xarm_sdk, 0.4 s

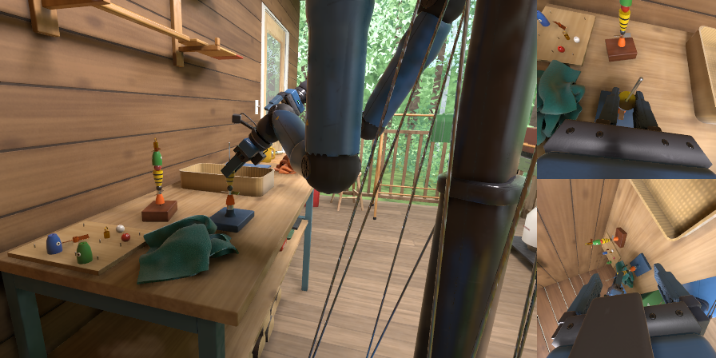R 581 -122 307, 17 77 -62, 0 -63 -78, 94. L 468 162 165, 61 35 -71, 50 -87 0, 27. Base. Camera -250 645 348, 73 -65 -24, -66 -75 2
right.set_servo_cartesian([580.7, -121.5, 307.4, -128.5, -6.4, -7.8])
right.set_gripper_position(850)
left.set_servo_cartesian([467.7, 162.2, 164.7, 179.8, -45.0, 29.8])
left.set_gripper_position(243)
base.move(0.0, 0.0, 0.0)

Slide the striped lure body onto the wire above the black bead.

right.set_servo_cartesian([580.8, -121.5, 307.3, -128.5, -6.4, -7.8])
left.set_servo_cartesian([468.2, 162.3, 161.3, 179.9, -44.9, 29.8])
left.set_gripper_position(153)
base.move(0.0, 0.2, 0.0)
